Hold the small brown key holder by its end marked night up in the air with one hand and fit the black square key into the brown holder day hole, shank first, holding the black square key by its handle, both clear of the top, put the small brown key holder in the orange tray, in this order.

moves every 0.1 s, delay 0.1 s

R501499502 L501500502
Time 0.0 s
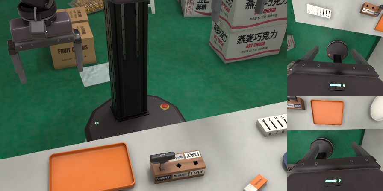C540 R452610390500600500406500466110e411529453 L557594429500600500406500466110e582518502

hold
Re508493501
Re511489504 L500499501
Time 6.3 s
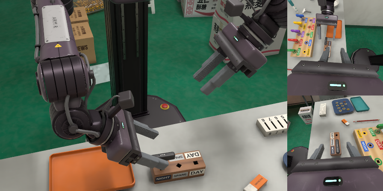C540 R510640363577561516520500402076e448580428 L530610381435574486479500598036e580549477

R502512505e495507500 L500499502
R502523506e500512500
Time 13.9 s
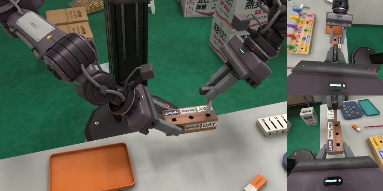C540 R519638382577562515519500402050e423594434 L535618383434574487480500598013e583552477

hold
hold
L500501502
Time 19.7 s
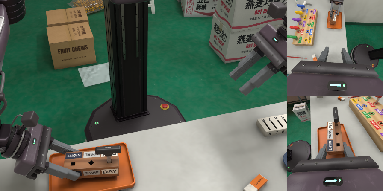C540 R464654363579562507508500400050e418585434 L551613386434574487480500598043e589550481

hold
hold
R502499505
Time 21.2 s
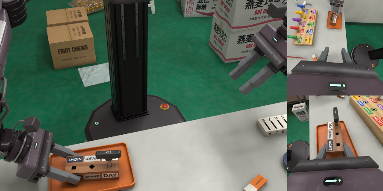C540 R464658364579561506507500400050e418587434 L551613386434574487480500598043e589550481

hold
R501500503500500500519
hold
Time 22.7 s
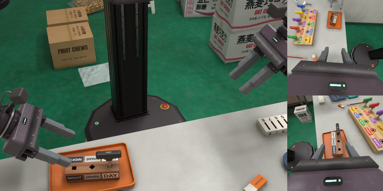C540 R461636366579561505507500400069e404575440 L551613386434574487480500598043e589550481

R499482506
hold
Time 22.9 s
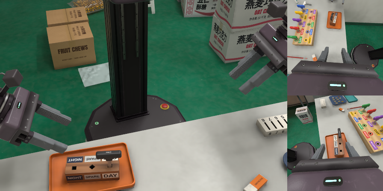C540 R460630367579561506507500400069e402573441 L551613386434574487480500598043e589550481

R502498503
hold
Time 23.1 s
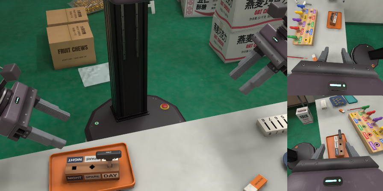C540 R460630367579561506507500400069e402573441 L551613386434574487480500598043e589550481

hold
hold
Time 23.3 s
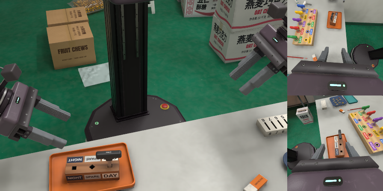C540 R460630368579561506507500400069e402573441 L551613386434574487480500598043e589550481

hold
hold
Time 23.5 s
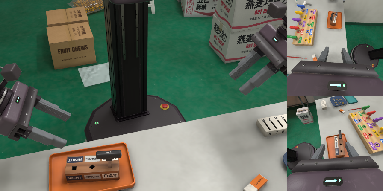C540 R460630368579561506507500400069e402573441 L551613386434574487480500598043e589550481

hold
hold
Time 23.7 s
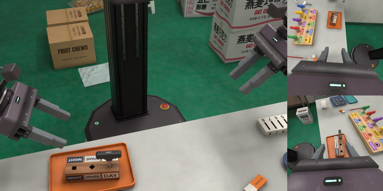C540 R460630368579561506507500400069e402573441 L551613386434574487480500598043e589550481

hold
hold
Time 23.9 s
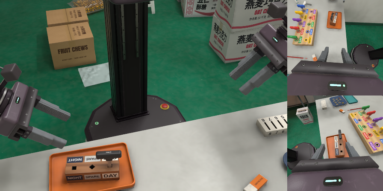C540 R460630368579561506507500400069e402573441 L551613386434574487480500598043e589550481

done
